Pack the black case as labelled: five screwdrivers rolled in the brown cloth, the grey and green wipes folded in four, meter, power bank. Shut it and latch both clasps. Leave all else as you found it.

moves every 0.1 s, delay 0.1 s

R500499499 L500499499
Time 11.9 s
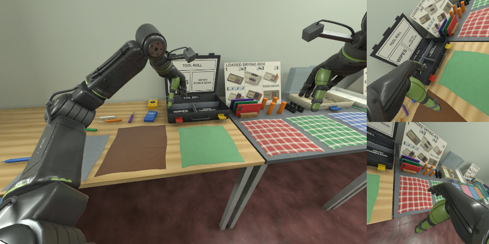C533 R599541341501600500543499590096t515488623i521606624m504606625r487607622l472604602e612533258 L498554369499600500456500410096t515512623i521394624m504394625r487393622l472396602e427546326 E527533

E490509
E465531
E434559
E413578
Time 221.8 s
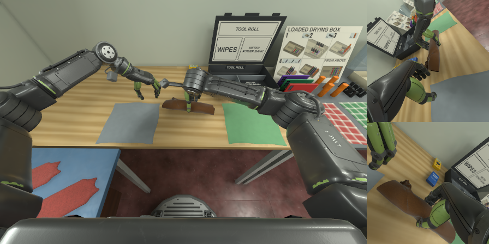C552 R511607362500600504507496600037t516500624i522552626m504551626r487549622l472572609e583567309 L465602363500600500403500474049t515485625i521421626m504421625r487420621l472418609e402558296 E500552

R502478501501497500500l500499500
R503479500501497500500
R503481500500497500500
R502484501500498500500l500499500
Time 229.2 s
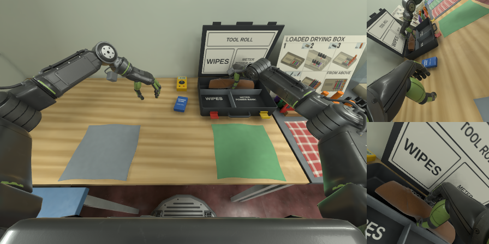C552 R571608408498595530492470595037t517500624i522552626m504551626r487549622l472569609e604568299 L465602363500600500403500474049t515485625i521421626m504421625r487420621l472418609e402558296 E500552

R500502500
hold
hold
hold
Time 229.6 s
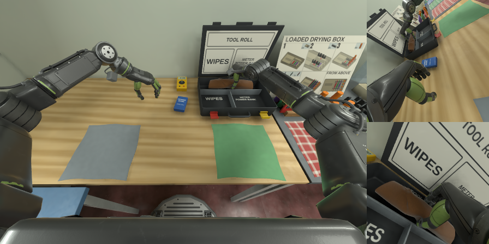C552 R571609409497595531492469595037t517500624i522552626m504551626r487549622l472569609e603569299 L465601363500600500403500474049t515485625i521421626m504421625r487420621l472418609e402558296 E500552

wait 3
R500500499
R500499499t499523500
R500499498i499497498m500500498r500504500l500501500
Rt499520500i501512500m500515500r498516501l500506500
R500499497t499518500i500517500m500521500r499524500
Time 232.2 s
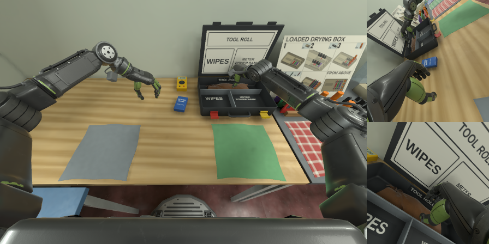C552 R571607405498595531492469595044t515518624i521576625m504578625r488576622l472578609e606569297 L465602363500600500403500474049t515485625i521421626m504421625r487420621l472418609e402558296 E500552

Rt500499500i500499500m500501500
Rt500499500i501500500m500499500
Rt500499500
Ri500501500
R499499499
hold
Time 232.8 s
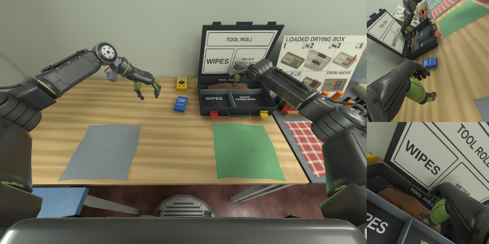C552 R571607405498595531492469595042t515518624i521575625m504575625r488576622l472578609e606569297 L465602363500600500403500474049t515485625i521421626m504421625r487420621l472418609e402558296 E500552

R499498499
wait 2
R499494497
R499489495
R499485491500499500500
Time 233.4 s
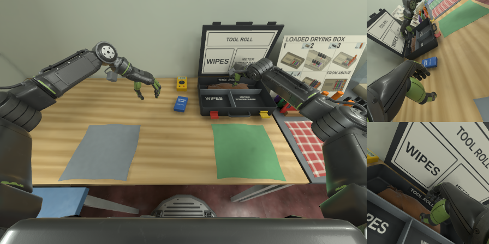C552 R571606404498595531492469595042t515518624i521575625m504575625r488576622l472578609e607568297 L465602363500600500403500474049t515485625i521421626m504421625r487420621l472418609e402558296 E500552

R498483487498498500500
R496481483496494499500
R493481479494490499500m500501500r500501500l500501500e509485496
R492483476493489499500
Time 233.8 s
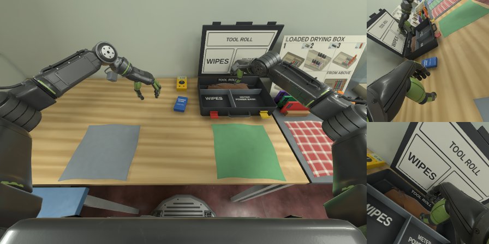C552 R570598398497596527485473595042t515518624i521575625m504575625r488576622l472578609e610565295 L465602363500600500403500474049t515485625i521421626m504421625r487420621l472418609e402558296 E500552

R492483476493489499500
R492485479494490499500
R493487482495492499500t500499500i500501500
R495490486496494500500
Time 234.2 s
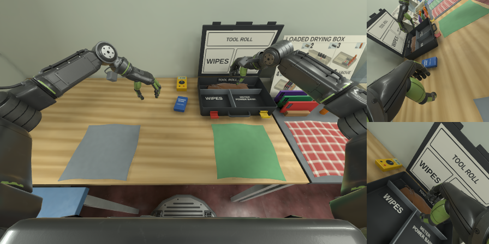C552 R566592388495598517470482594043t515518624i521575625m504576625r488577622l472579609e614560292 L465601363500600500403500474049t515485625i521421626m504421625r487420621l472418609e402558296 E500552

R497493490497495500500
R499496495
hold
hold
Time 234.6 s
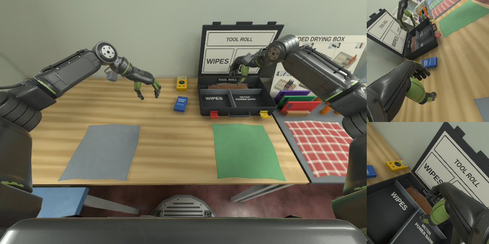C552 R565590385495599513465486593044t515517624i521576625m504576625r488577622l472579609e615559291 L465601363500600500403500474049t515485625i521421626m504421625r487420621l472418609e402558296 E500552

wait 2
B497502500
B487508500
B474517501
B463524501
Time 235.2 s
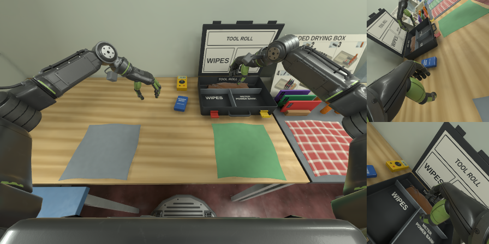C552 R565591384495599513465486593044t515517624i521576625m504576625r488577622l472579609e614558290 L464602362500600499403500474049t515485625i521421626m504421625r487420621l472418609e401558294 E500552

B456528501
B455528501
B460525501
R502503503 B470519501
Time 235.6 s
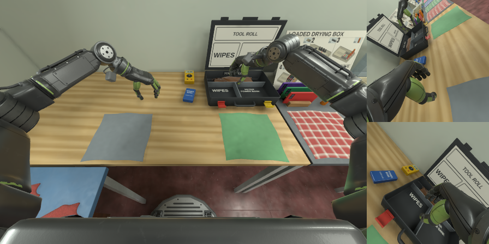C552 R566589385495599514465486592044t515517624i521576625m504576625r488577622l472579609e616558292 L464601363500600501403501474049t515485625i521421626m504421625r487420621l472418609e402558296 E500552

B482512501
hold
hold
hold
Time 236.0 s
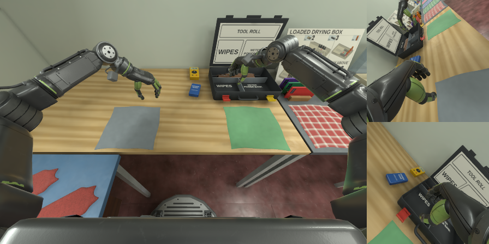C552 R566590386495599513465486593044t515517624i521576625m504576625r488577622l472579609e616559293 L465601364501600500403501474049t515485625i521421626m504421625r487420621l472418609e403558298 E500552

hold
hold
hold
hold
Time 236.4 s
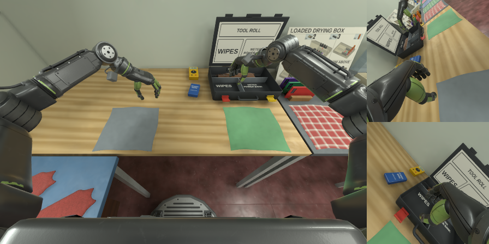C552 R565590385495599513465486593044t515517624i521576625m504576625r488577622l472579609e615559291 L464602363500600500403500474049t515485625i521421626m504421625r487420621l472418609e401558296 E500552

hold
hold
hold
R481499491500501500500 L489499496500494500500
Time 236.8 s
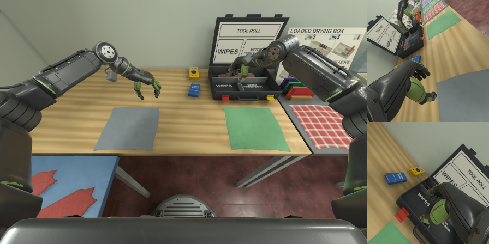C552 R565590385495599513465486593044t515517624i521576625m504576625r488577622l472579609e615559291 L465601363500600500403500474049t515485625i521421626m504421625r487420621l472418609e402558296 E500552

R462499482499502500500m500501500r500501500l500501500 L478498493500489500500
R454500479499502499500 L474499492501487499500
R454500480499502499500t500499500i500501500 L474499492501486499500
R456500481498502500500 L475499492500486500500
